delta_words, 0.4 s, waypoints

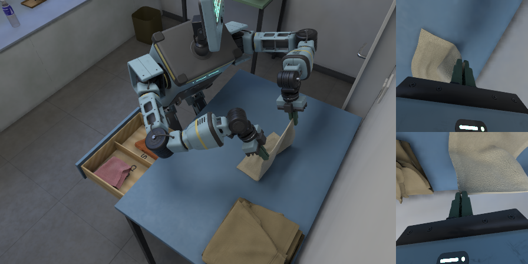R 234 987 682, 56 81 -18, 30 0 95, 2. L 389 1013 877, 26 93 -28, 79 -37 -49, 3. Base. Camera 1962, -2 77 63, 100 3 0

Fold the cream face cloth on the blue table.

R right 25 down 30 near 17 cw 2 close 1 L right 25 down 30 near 17 tipaway 0 close 1 B500500500
